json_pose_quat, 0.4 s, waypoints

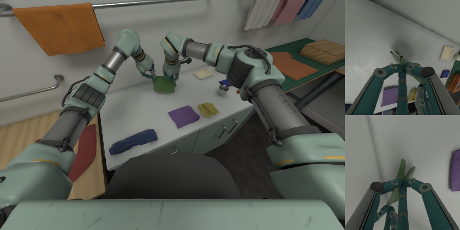R 692 4 578, 44 1 -90, -87 25 -43, 0, tips 0 -10 146, 6 5 146, -4 4 147. L 706 116 578, 36 -24 -90, 87 -26 41, 0, tips 0 11 147, 5 -4 146, -5 -3 147. Base. Head 0 52. Camera 103 1 973, 62 0 -79, 0 -100 0
{"right": {"position": [0.692, 0.004, 0.578], "rotation": [0.182, -0.599, 0.768, -0.135], "gripper": 0.000, "thumb": [0.000, -0.010, 0.146], "index": [0.006, 0.005, 0.146], "middle": [-0.004, 0.004, 0.147]}, "left": {"position": [0.706, 0.116, 0.578], "rotation": [0.207, 0.790, 0.572, 0.075], "gripper": 0.000, "thumb": [0.000, 0.011, 0.147], "index": [0.005, -0.004, 0.146], "middle": [-0.005, -0.003, 0.147]}, "base": [0.000, 0.000, 0.000], "head": [-0.002, 0.902]}

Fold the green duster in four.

{"right": {"position": [0.745, -0.031, 0.573], "rotation": [0.212, -0.638, 0.725, -0.149], "gripper": 0.012, "thumb": [0.000, 0.007, 0.137], "index": [-0.014, -0.008, 0.132], "middle": [0.016, -0.010, 0.131]}, "left": {"position": [0.751, 0.080, 0.573], "rotation": [0.228, 0.745, 0.616, 0.118], "gripper": 0.011, "thumb": [0.000, -0.007, 0.138], "index": [-0.014, 0.008, 0.132], "middle": [0.015, 0.009, 0.131]}}
